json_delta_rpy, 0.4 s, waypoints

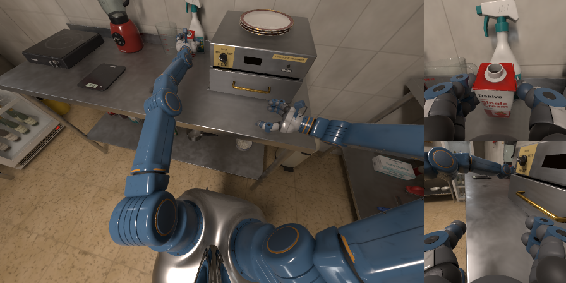R 457 -98 88, 33 92 -21, 94 -34 0, 85, tips 0 -55 116, 15 53 117, -15 53 117. L 869 357 122, 98 20 1, 20 -98 -3, 47, tips 0 37 116, 15 -34 117, -16 -32 117. Camera 47 17 494, 51 13 -85, 25 -97 0

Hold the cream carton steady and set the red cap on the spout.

{"right": {"position": {"x": -0.4, "y": 0.3, "z": 0.2}, "rotation": {"roll": 0.0, "pitch": 0.0, "yaw": -0.5}, "grip": 0.75, "thumb": {"thumb_x": 0.0, "thumb_y": -1.1, "thumb_z": -0.3}, "index": {"index_x": 0.0, "index_y": 0.4, "index_z": 0.0}, "middle": {"middle_x": 0.0, "middle_y": 0.4, "middle_z": 0.0}}, "left": {"position": {"x": 0.0, "y": 0.0, "z": -4.0}, "rotation": {"roll": -0.2, "pitch": 0.4, "yaw": 0.1}, "grip": 0.29, "thumb": {"thumb_x": 0.0, "thumb_y": -9.1, "thumb_z": -2.5}, "index": {"index_x": -0.3, "index_y": 10.0, "index_z": -3.0}, "middle": {"middle_x": 1.4, "middle_y": 4.7, "middle_z": -0.8}}}
